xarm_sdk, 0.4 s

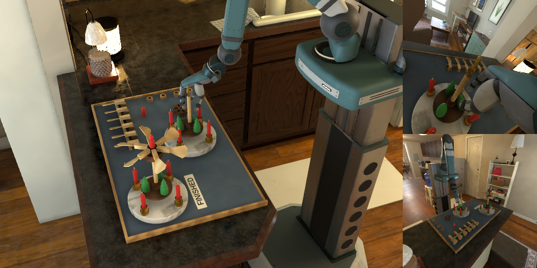R 476 -184 1055, 18 18 -97, 69 -72 -1, 14, tips 15 26 124, 15 68 126, 6 43 74. Base. Camera 955 994 2008, -31 -70 -65, -91 41 -1
arm.set_servo_cartesian([476.1, -183.9, 1054.6, -179.6, -14.9, 43.6])
arm.set_gripper_position(127)
arm.move_thumb(15.2, 26.2, 124.3)
arm.move_index(15.0, 67.9, 125.5)
arm.move_middle(6.3, 43.2, 74.4)
base.move(0.0, 0.0, 0.0)

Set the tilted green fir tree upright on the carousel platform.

arm.set_servo_cartesian([476.2, -183.6, 1051.1, -179.6, -14.9, 43.6])
arm.set_gripper_position(126)
arm.move_thumb(14.6, 26.0, 124.3)
arm.move_index(14.6, 68.2, 125.6)
arm.move_middle(6.2, 43.7, 74.4)
